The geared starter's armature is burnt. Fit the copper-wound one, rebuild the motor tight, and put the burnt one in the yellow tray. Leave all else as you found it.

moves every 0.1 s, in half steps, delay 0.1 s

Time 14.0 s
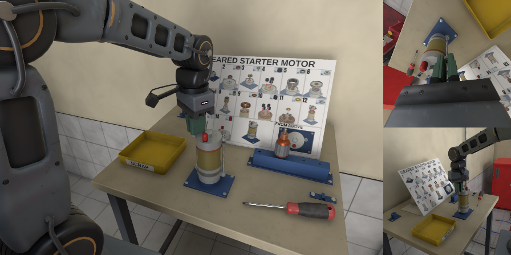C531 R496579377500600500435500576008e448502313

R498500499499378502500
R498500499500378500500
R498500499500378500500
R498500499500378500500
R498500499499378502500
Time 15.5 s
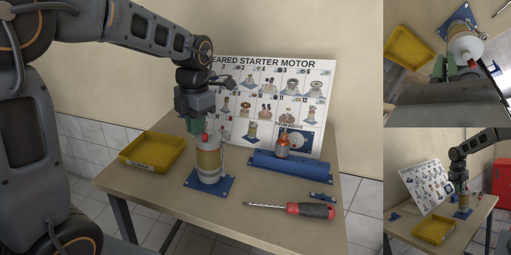C531 R496579376500600500564500423008e448502312

R500500500500498500500
hold
hold
R498500499500500500510
hold
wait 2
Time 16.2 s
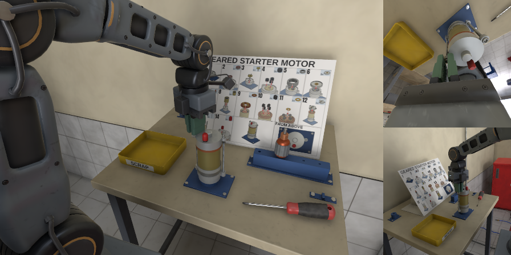C531 R496579376500600500564500424008e447502312

hold
hold
R502500501500528500500
R502500501500576500500
R500500500500608500500
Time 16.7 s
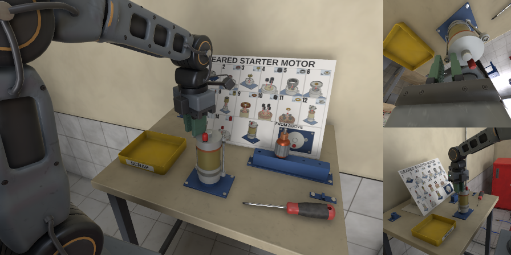C531 R496579376500600500552500415018e448502312

R500500500500618500500
R500500500500622500500
R500500500500622500500
R500500500500620500500
R500500500500620500500
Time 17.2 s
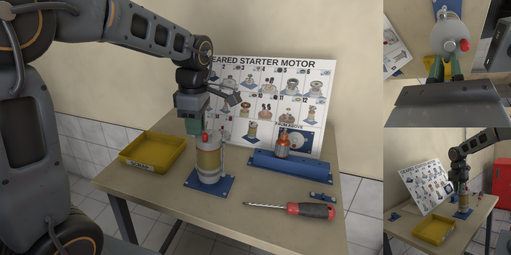C531 R496579376500600500447500415018e448502312

R500500500500622500500
R500500500500622500500
R500500500500620500500
R500500500500620500500
R500500500500620500500
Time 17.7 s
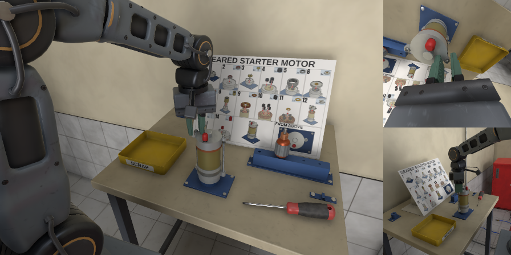C531 R496579376500600500401500510018e448502312

R500500500500622500500
R500500500500622500500
R500500500500622500500
R500500500500620500500
R502500501500620500500
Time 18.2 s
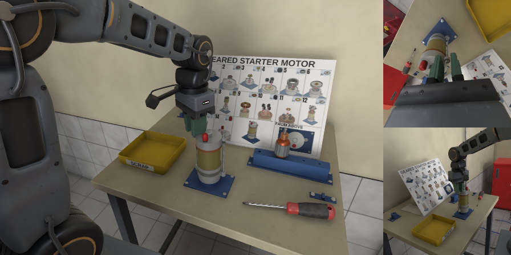C531 R496579376500600500466500594018e448502312

R502500501500622500500
R500500500500622500500
R500500500500620500500
R500500500500620500500
R500500500500620500500
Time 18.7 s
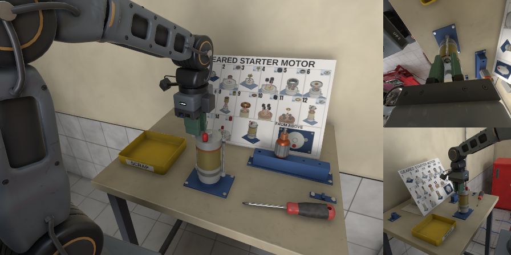C531 R496579376499600500570500571018e448502313

R500500500500620500500
R500500500500622500500
R500500500500622500500
R500500500500594500500
R500498500500546500500
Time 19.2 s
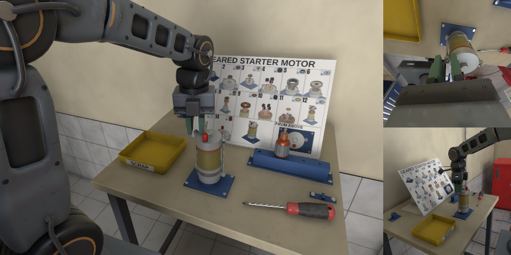C531 R496579376499600500595501470018e448502313

hold
R500500500
hold
R500500500498500499483
hold
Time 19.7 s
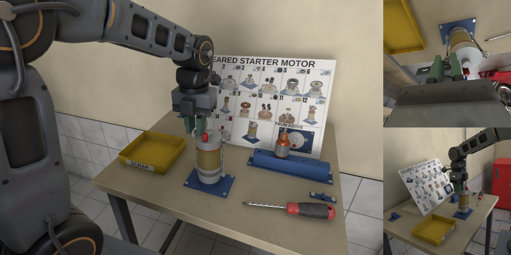C531 R496579376499600500591500459018e448502313

hold
hold
hold
hold
hold
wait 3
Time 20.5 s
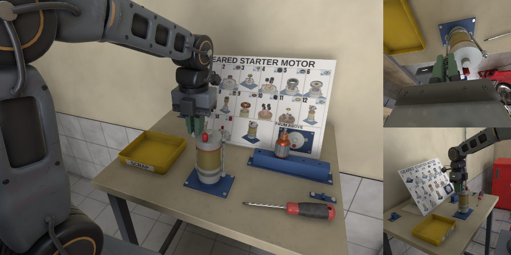C531 R496579376500600500591500459008e448502313

R500500500500474500500
R500500500502426501500
R500500500502392501500
R500500500500380500500
R500500500500378500500
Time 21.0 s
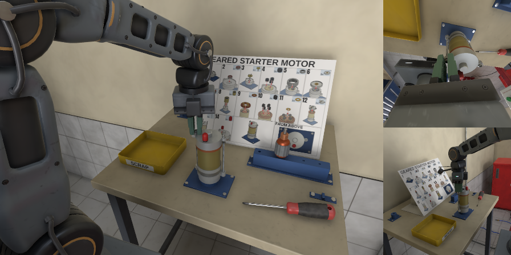C531 R496579376500600500599500515008e448502312

R500500500500380500500
R500500500500380500500
R500500500500380500500
R500500500500380500500
R500500500500378500500
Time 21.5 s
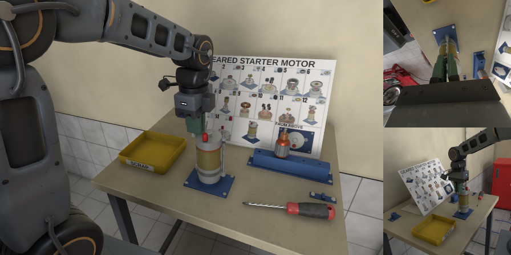C531 R496579376500600500529500596008e448502312

R500500500500378500500
R500500500500380500500
R500500500500380500500
R500500500500378500500
R500500500500378500500
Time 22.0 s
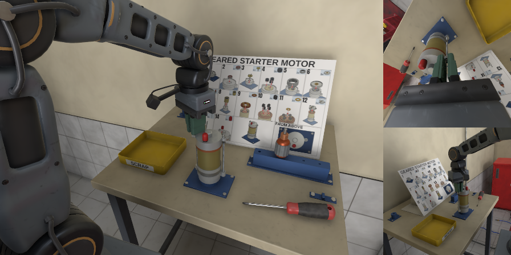C531 R496579376500600500426500568008e448502312

R500500500500380500500
R500500500500380500500
R500500500500378500500
R500500500500378500500
R500500500500380500500
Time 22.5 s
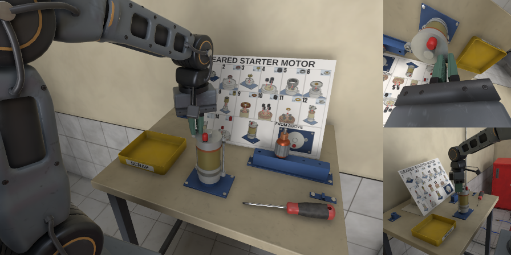C531 R496579377500600500407500463008e448502312

R500500500500380500500
R500500500500380500500
R500500500500380500500
R500500500500378500500
R500500500500378500500
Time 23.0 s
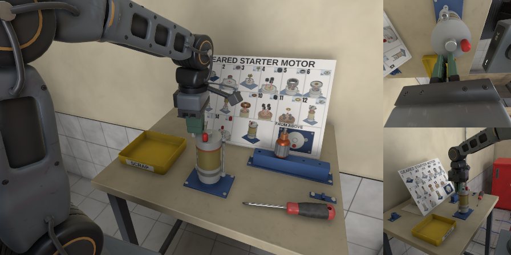C531 R496579376499600500493500400008e448502312

R500500500500380500500
R500500500500406500500
R500500500500452500500
hold
hold
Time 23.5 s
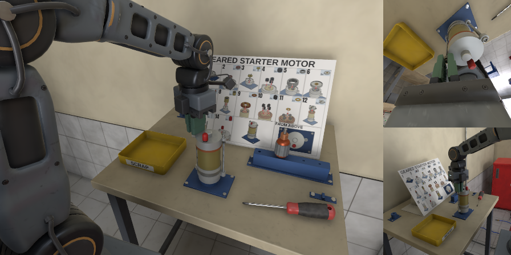C531 R496579376500600500564500423008e448502312

R500500500500502500510
hold
R500500500500500500500
hold
R500500500500508500500
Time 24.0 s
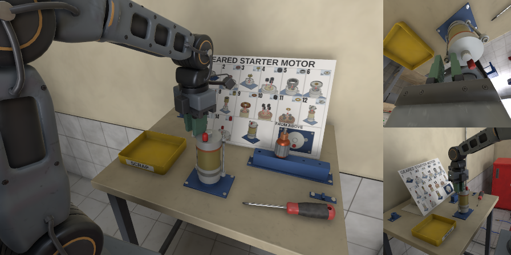C531 R496579376500600500564500423018e448502312

R500500500500550500500
R500500500500594500500
R500500500500616500500
R500500500500620500500
R500500500500622500500
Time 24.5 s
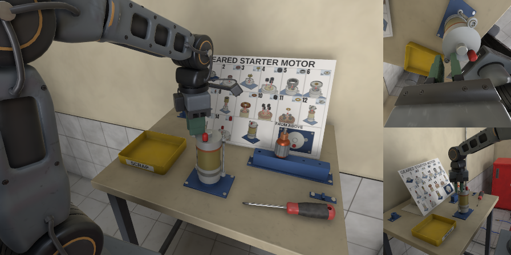C531 R496579376499600500500500400018e448502312

R500500500500622500500
R500500500500620500500
R500500500500620500500
R500500500500620500500
R500500500500620500500
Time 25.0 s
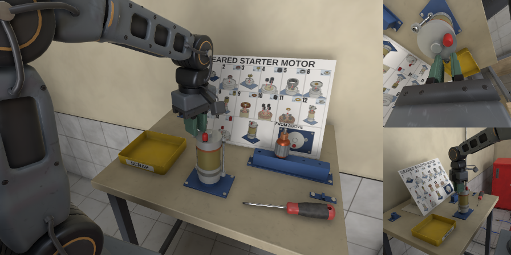C531 R496579376500600501410500456018e448502312

R500500500500622500500
R500500500500622500500
R500500500500620500500
R500500500500620500500
R500500500500622500500
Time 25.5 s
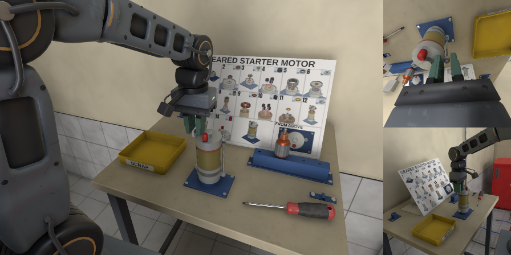C531 R496579376500600500421500562018e447502312

R500500500500622500500
R500500500500620500500
R500500500500620500500
R502500501500622500500
R502500501500622500500
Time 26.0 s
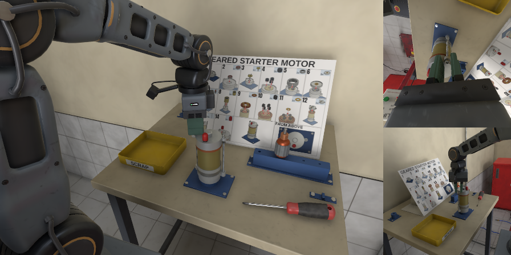C531 R496579376500600500522500598018e448502313

R500500500500620500500
R498500499500620500500
R500500500500620500500
R500500500500622500500
R500500500501622498500
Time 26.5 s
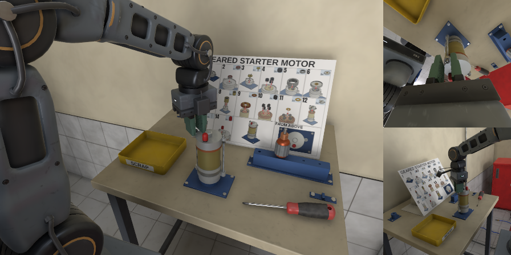C531 R496579376499600500597501523018e448502313

R500500500501614498500
R500500500500570500500
R500500500500526500500
hold
hold
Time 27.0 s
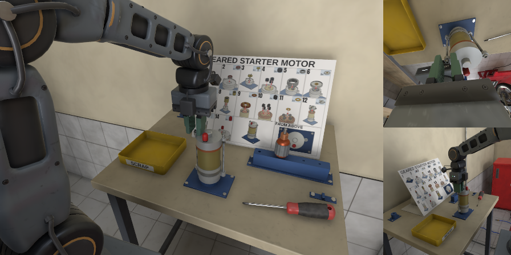C531 R496579376500600500591500459018e448502312

R500500500500500500483
hold
hold
hold
hold
hold
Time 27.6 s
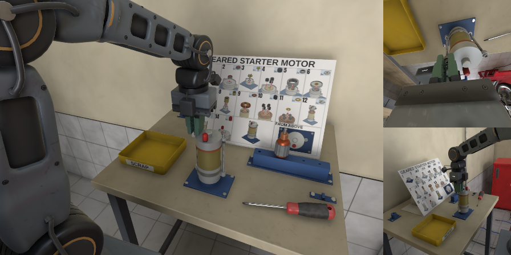C531 R496579376500600500591500459008e448502312

R500500500500492500500
R500500500500450500500
R500500500500404500500
R500500500500384500500
R499500502500380500500
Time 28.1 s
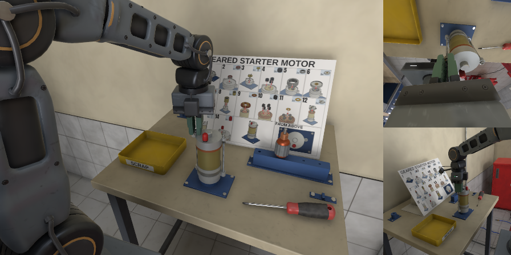C531 R496579376500600500600500505008e448502312

R499500502499380502500
R499500502499380502500
R499500502500378500500
R500500500500378500500
R498500499500380500500
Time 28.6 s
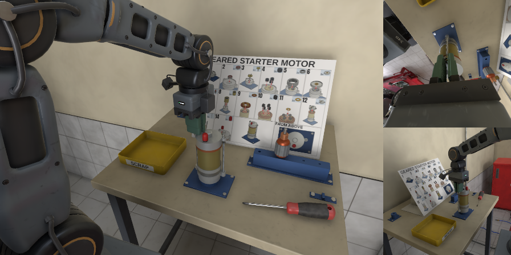C531 R496579376500600500540500592008e448502312

R498500499500378500500
R498500499499378502500
R498500499499380502500
R498500499500380500500
R498500499500378500500
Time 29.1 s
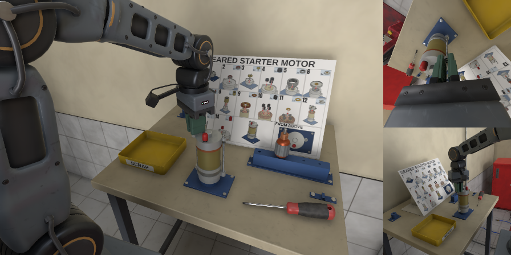C531 R496579377500600500435500576008e448502312

R498500499500380500500
R498500499498380499500
R498500499498378499500
R500500500499378502500
R500500500499380502500
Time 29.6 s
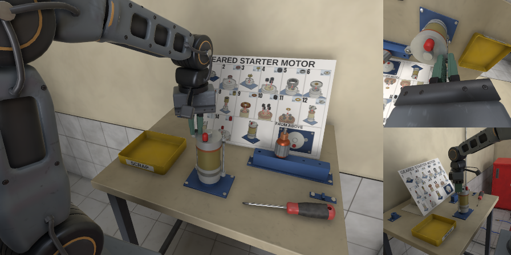C531 R496579377500600500404500473008e448502313

R500500500500380500500
R500500500500380500500
R500500500500380500500
R500500500500378500500
R500500500500378500500
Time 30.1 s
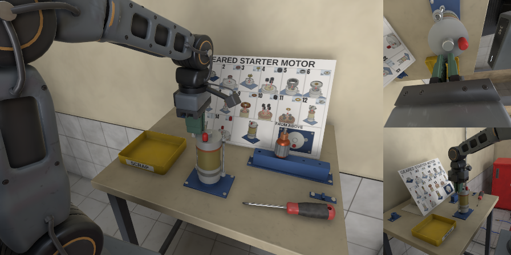C531 R496579376499600500482500402008e448502313

R500500500500380500500
R500500500500388500500
R500500500500428500500
hold
R500500500500496500500
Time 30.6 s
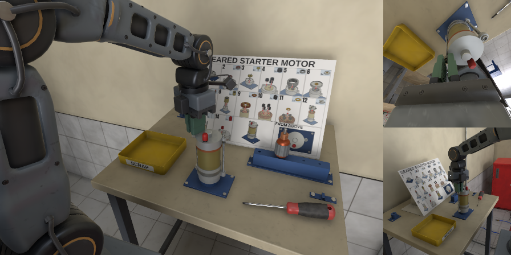C531 R496579376500600500564500423008e448502312

hold
hold
R500500500500500500510
R500500500500500500509
hold
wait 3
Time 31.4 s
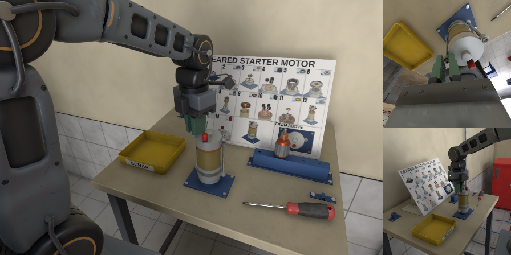C531 R496579376500600500564500423017e448502312

R500500500500508500500
R500500500500550500500
R500500500500596500500
R500500500500616500500
R500500500500620500500
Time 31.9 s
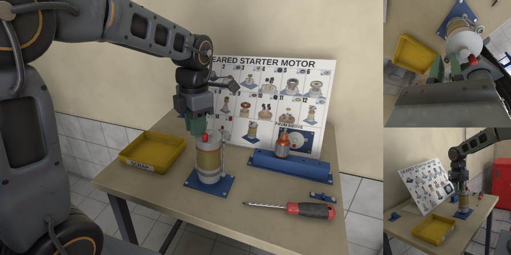C531 R496579376500600500522500403017e448502312

R500500500500622500500
R500500500500622500500
R500500500500620500500
R500500500500620500500
R500500500500622500500
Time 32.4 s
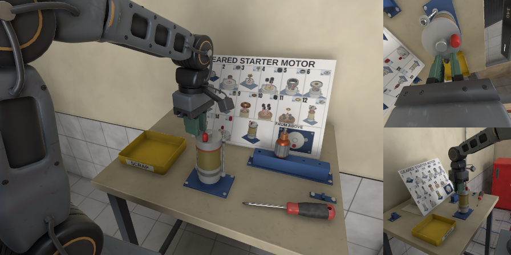C531 R496579376499600500422500437017e448502312

R500500500500622500500
R502500501500620500500
R502500501500620500500
R500500500500620500500
R500500500500620500500
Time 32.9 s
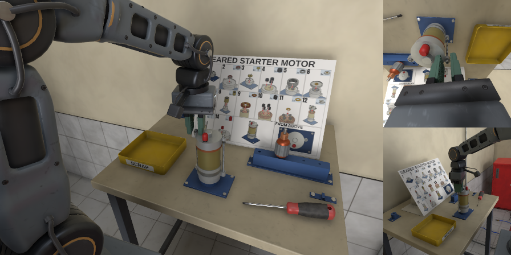C531 R496579376500600500410499543017e448502312

R500498500500622500500
R500500500500622500500
R500500500500620500500
R500500500500620500500
R500500500500620500500
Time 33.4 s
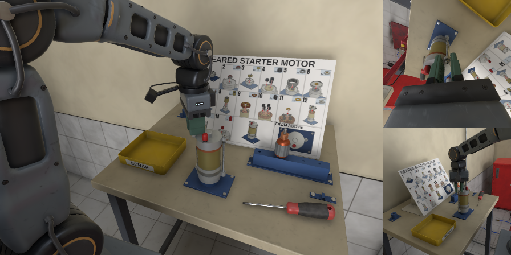C531 R496579376500600500499500600017e448502312

R500500500500620500500
R500500500500622500500
R500500500500622500500
R500500500500620500500
R500500500500620500500
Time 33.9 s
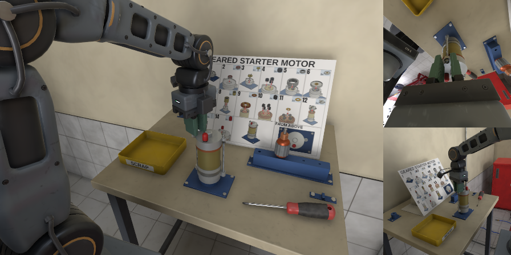C531 R496579376500600500590500544017e448502313

R500500500500622500500
R500500500500614500500
R500500500500572500500
hold
R500500500500504500500
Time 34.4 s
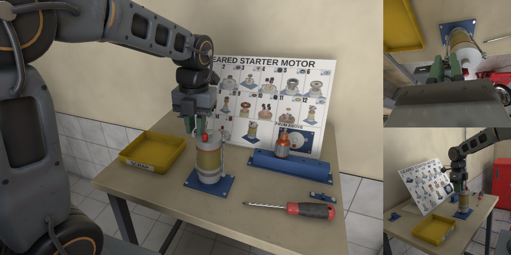C531 R496579376499600500591501459017e448502313

hold
hold
R500500500500500500483
hold
hold
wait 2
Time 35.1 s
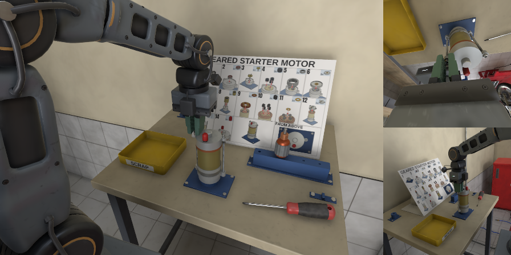C531 R496579376499600500591501459008e448502313

hold
R500500500500490500500
R500500500500450500500
R500500500500406500500
R500500500500384500500
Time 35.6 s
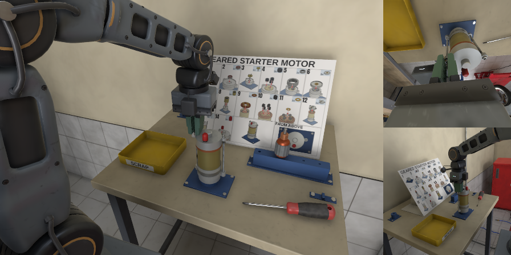C531 R496579376499600500598501483008e448502313

R500500500500380500500
R500500500500378500500
R500500500500378500500
R500500500500380500500
R500500500500380500500
